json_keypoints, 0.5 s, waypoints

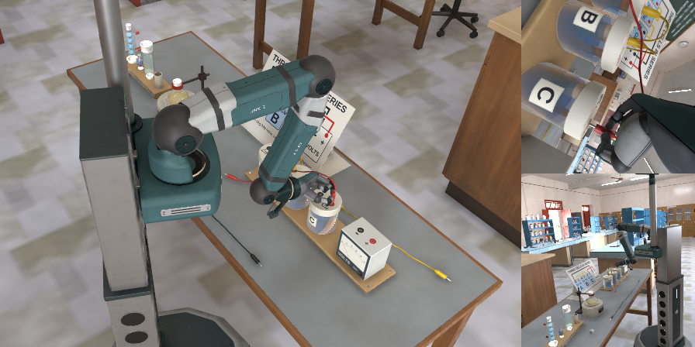R 502 64 157, 84 -42 -35, 47 88 7, 1, tips 18 35 106, 19 56 108, 7 45 63. Base. Camera -8 -966 1293, 19 70 -69, 97 -22 5
{"arm": {"points": [401.0, 113.5, 198.6, 497.0, 54.5, 156.2, 506.6, 72.7, 157.6], "thumb": [17.6, 34.8, 106.4], "index": [18.5, 55.8, 108.2], "middle": [6.8, 45.1, 62.7]}, "base": [0.0, 0.0, 0.000]}

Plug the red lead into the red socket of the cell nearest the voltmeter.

{"arm": {"points": [401.3, 113.8, 198.3, 497.4, 54.9, 156.0, 506.8, 72.5, 157.4], "thumb": [18.5, 41.6, 103.3], "index": [19.5, 48.8, 105.2], "middle": [6.8, 45.1, 62.6]}, "base": [0.1, 0.0, 0.000]}
